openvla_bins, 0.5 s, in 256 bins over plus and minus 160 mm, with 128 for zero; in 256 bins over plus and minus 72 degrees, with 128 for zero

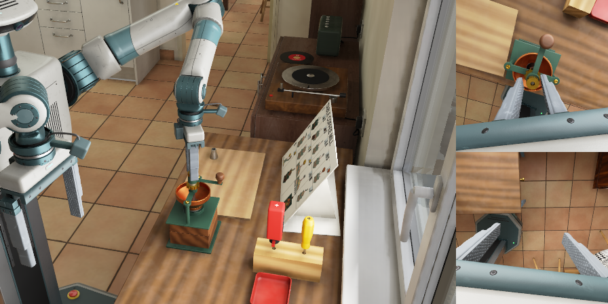R -313 145 917, -1 84 54, -36 50 -79, 128. L -102 57 1471, -1 84 54, 25 52 -82, 36. Base. Camera 1080, 1 -84 -54

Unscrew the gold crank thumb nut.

128 128 128 128 128 128 255 128 128 127 127 217 185 71 128 128 128
